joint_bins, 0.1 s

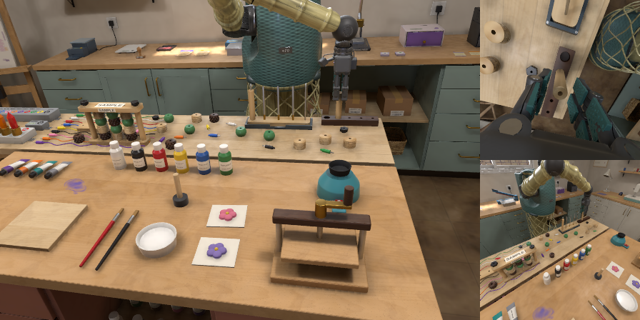R joints 118 8 67 110 -68 -65 11, 560 176 964, 0 0 -100, -99 16 0, 40. Torso joints 611. Base. Camera 1854 -112 1467, -86 -7 -51, -4 100 -7

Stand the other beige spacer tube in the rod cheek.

126 127 125 128 125 131 129 91 128 128 128 128
